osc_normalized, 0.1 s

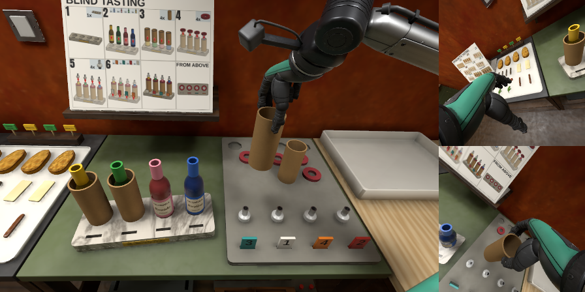R 443 -280 310, 1 2 -100, 97 -26 0, 51, tips 15 13 124, 24 79 125, 7 79 126, -10 42 57, -22 41 51. L 431 369 242, 0 0 -100, -100 0 0, 96, tips 15 12 123, 21 -106 124, 4 -106 125, -13 -107 122, -28 -104 102. Base. Head -22 33. Camera 126 -33 537, 72 -31 -62, -37 -93 4

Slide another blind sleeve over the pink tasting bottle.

[0.035, 0.135, 0.066, 0.005, 0.013, -0.001, 0.24, 0.000, 0.000, 0.000, 0.000, 0.000, 0.000, 0.000, 0.000, 0.000, 0.000, 0.000, 0.000, 0.000, 0.000, 0.000, 0.000, 0.000, 0.000, 0.000, 0.000, 0.000, -1.00, 0.000, 0.000, 0.000, 0.000, 0.000, 0.000, 0.000, 0.000, 0.000, 0.000, 0.000, 0.000, 0.000, 0.000, 0.000, 0.000, 0.000, 0.000, 0.000, 0.000]
